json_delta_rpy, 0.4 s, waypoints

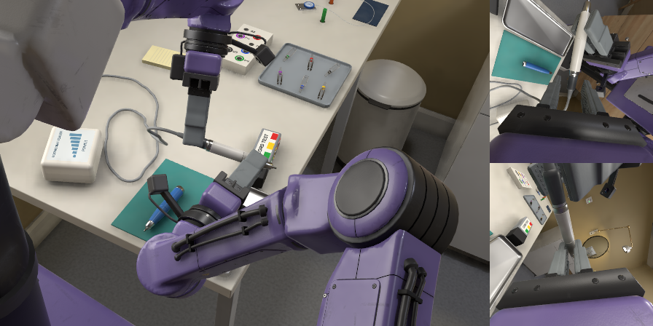R 517 50 170, 100 1 6, -6 -22 97, 16. L 494 144 195, -52 -23 -82, -72 -39 57, 40. Camera -42 -197 801, 63 30 -72, 51 -85 10

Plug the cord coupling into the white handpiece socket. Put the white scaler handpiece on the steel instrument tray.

{"right": {"position": {"x": 0.0, "y": -0.4, "z": 0.2}, "rotation": {"roll": 0.3, "pitch": 0.7, "yaw": -0.5}, "grip": 0.00}, "left": {"position": {"x": 18.4, "y": 18.4, "z": 35.8}, "rotation": {"roll": 0.1, "pitch": 0.1, "yaw": 0.0}}}
